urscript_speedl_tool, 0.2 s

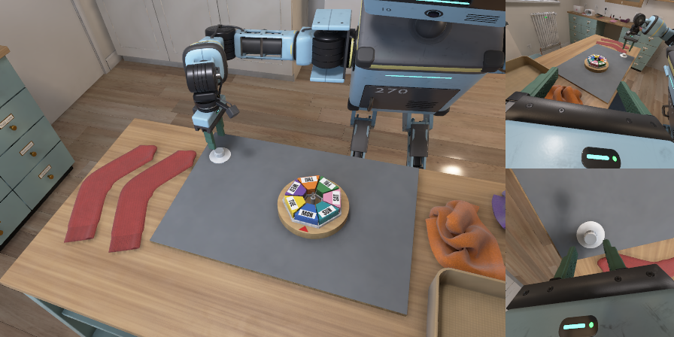R -174 719 780, 0 100 0, -38 0 -93, 48. L 530 528 593, -95 24 -20, -18 12 98, 110. Base. Camera 1600, -7 74 67, 100 9 0

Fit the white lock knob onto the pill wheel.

speedl(in_tool([0.005, 0.005, 0.065, 0.00, -0.04, 0.00]), a=5) # right
rq_move(144) # right
speedl(in_tool([0.000, 0.000, 0.000, 0.00, 0.00, 0.00]), a=5) # left
rq_move(0) # left
set_base([0.000, 0.000, 0.00])
